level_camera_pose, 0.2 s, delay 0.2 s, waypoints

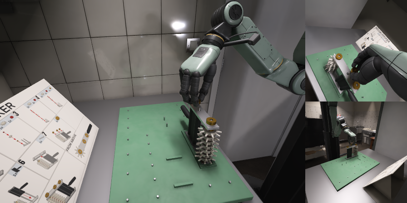R 136 211 416, 0 100 0, -82 0 -58, 17, tips 20 37 148, 31 74 150, 8 73 150, -13 52 67. Base. Camera 422, -2 46 89, 100 4 0
R534553354500600500418500442017t500500500i500500500m500500500r500500500 B500500500

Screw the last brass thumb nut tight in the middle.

R534553354500600500418500443002t501512497i499493498m500494498
